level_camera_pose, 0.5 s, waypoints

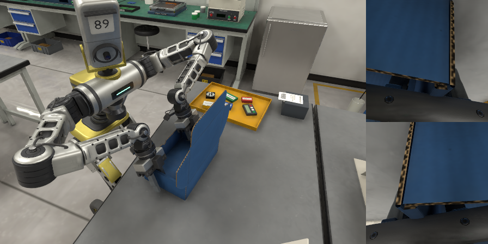R -74 678 477, 33 88 -33, 50 14 86, 34. L 58 678 707, 38 89 -24, 51 1 86, 34. Base. Camera 702, 0 64 77, 100 -1 0
R481670369533588467550514586034 L515670427538589476551501586034 B500500500

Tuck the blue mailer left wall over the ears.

R481674368534587465550515585034 L516673428546588486551487585034
